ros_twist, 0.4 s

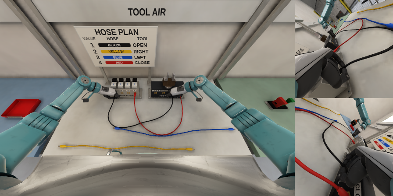R 517 -175 51, 21 12 -97, -2 99 12, 2, tips 18 34 106, 18 58 107, 6 45 62. L 506 233 49, 14 -10 -98, -6 99 -11, 0, tips 17 -38 106, 19 -55 108, 7 -45 62. Base. Head 0 56. Camera 109 0 635, 57 0 -82, 0 -100 0

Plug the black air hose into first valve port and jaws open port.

right_twist: {linear: {x: 0.031, y: -0.004, z: 0.002}, angular: {x: -0.01, y: -0.08, z: -0.01}}
right_gripper: {position: 0.000}
right_thumb: {thumb_x: 0.001, thumb_y: 0.003, thumb_z: -0.002}
right_index: {index_x: 0.003, index_y: -0.005, index_z: -0.004}
right_middle: {middle_x: 0.000, middle_y: 0.000, middle_z: 0.000}
left_twist: {linear: {x: 0.015, y: 0.000, z: 0.000}, angular: {x: 0.00, y: 0.00, z: 0.00}}
left_gripper: {position: 0.000}
left_thumb: {thumb_x: 0.000, thumb_y: 0.000, thumb_z: 0.000}
left_index: {index_x: 0.000, index_y: 0.000, index_z: 0.000}
left_middle: {middle_x: 0.000, middle_y: 0.000, middle_z: 0.000}
cmd_vel: {linear: {x: 0.000, y: 0.000}, angular: {z: 0.000}}
head: {pan: 0.00, tilt: 0.00}
